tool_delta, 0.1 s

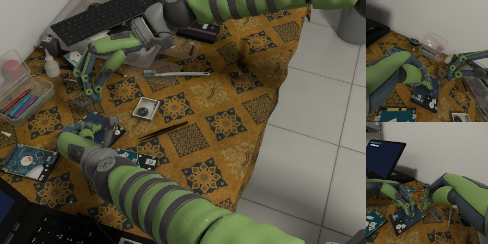R -183 647 596, -37 83 -42, -91 -41 -2, 0, tips 14 38 146, 23 46 143, 6 52 144. L -191 694 544, 9 57 82, 100 -4 -8, 0, tips 15 -33 146, 20 -51 144, 1 -32 81. Camera 1453, 0 78 63, 100 0 0

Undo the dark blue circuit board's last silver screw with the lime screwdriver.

R497502501496497509500t503519497i498495497m500485492 L497500502500500500500t497501499i500501499m500500501
